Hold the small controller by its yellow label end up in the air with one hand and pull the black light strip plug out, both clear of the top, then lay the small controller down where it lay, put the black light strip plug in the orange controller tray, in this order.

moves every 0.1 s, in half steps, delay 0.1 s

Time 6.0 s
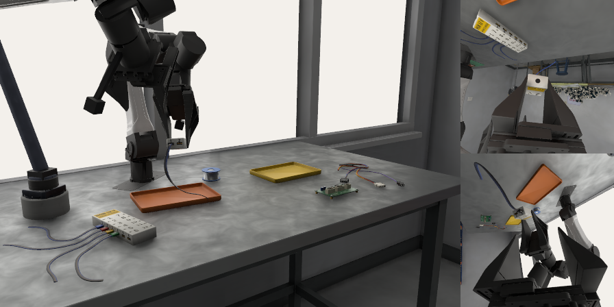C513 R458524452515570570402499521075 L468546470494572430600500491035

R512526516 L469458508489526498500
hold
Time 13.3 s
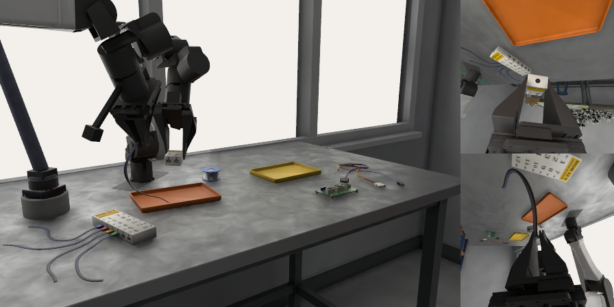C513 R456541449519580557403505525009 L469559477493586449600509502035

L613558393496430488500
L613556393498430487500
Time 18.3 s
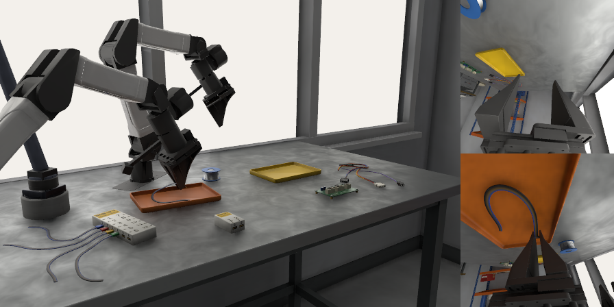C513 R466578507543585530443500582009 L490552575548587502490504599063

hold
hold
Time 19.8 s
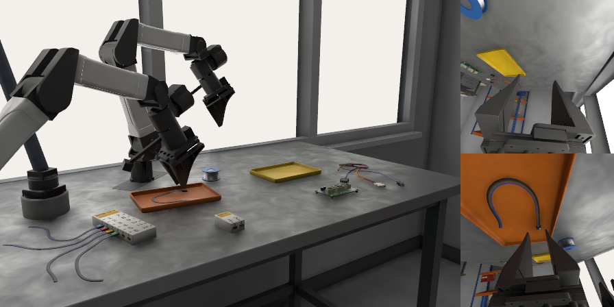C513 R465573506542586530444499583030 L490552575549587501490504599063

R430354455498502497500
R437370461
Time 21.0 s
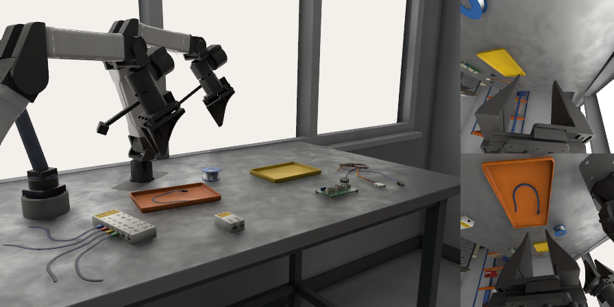C513 R455553499541587527444501583030 L490552575549587501490504599063

hold
hold
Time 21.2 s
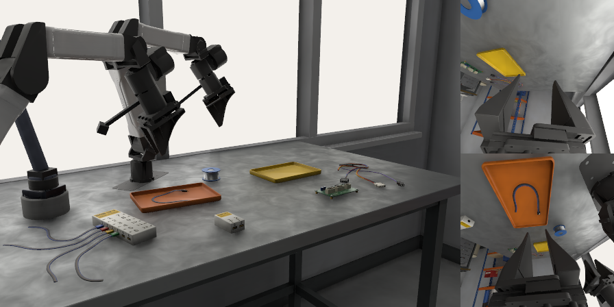C513 R455553499541587527444501583030 L490552575549587501490504599063

hold
hold
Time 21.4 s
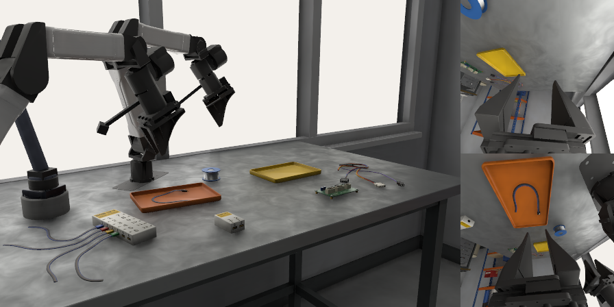C513 R455553499541587527444501583030 L490552575549587501490504599063

hold
hold
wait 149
done
